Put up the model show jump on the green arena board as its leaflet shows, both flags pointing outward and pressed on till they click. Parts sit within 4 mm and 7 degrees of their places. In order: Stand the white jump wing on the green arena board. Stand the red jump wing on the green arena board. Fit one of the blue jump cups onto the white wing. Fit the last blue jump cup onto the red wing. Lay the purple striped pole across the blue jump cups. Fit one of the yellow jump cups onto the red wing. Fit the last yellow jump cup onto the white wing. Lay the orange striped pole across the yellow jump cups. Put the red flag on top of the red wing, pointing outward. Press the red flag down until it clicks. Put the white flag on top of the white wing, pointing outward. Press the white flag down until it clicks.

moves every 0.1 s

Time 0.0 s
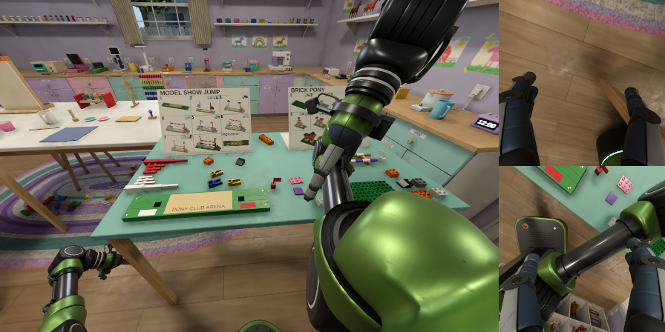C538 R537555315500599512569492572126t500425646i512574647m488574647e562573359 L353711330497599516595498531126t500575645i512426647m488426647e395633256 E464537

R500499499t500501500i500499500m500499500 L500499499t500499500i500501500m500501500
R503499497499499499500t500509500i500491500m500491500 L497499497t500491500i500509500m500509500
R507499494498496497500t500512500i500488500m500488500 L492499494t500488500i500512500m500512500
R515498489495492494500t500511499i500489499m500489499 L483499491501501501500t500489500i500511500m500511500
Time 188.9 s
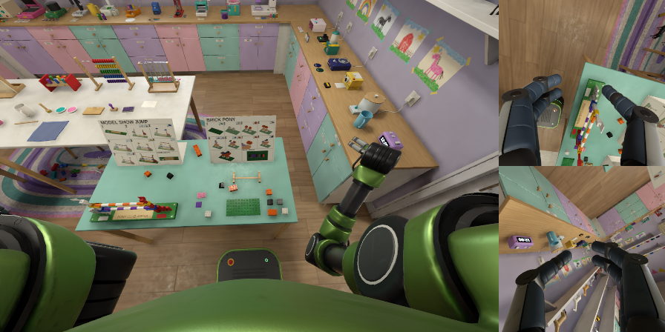C559 R611636357509554584414462534029t500476646i512522647m488522646e560657259 L265660286493600501479498598060t500539646i512462647m488463647e358605254 E498558

hold
hold
hold
hold
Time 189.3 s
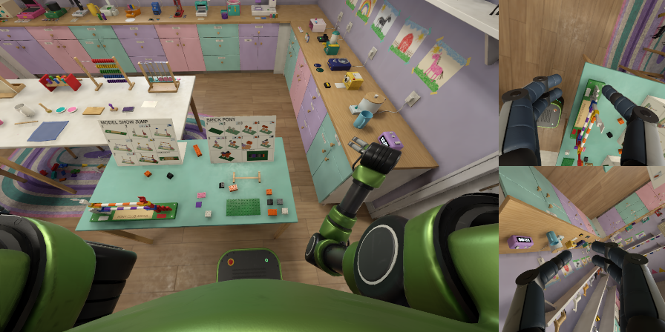C559 R611636357509554584414462534029t500476646i512522647m488522646e560657259 L265660286493600501479498598060t500539646i512462647m488463647e358605255 E498558

hold
hold
hold
hold
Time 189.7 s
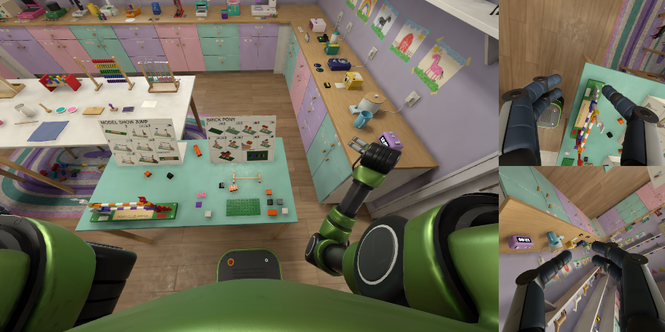C559 R611636357509554584414462534029t500476646i512522647m488522646e560657259 L265660286493600501479498598060t500539646i512462647m488463647e358605255 E498558

done
